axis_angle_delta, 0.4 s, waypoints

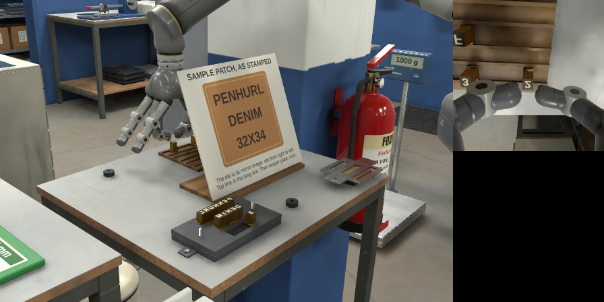R 685 -360 48, 0 0 -100, 62 78 0, 13, tips 0 -19 158, 30 124 157, 0 17 160, -30 125 157. Base. Camera 418 760 446, 11 -93 -35, -99 -12 1

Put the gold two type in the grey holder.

position: 0.0 0.1 -1.0; gripper: 1.3; thumb: 0.0 -0.1 0.0; index: 0.0 0.0 0.0; middle: 0.0 0.0 0.0; ring: 0.0 0.0 0.0
base: 0.0 0.0 0.0
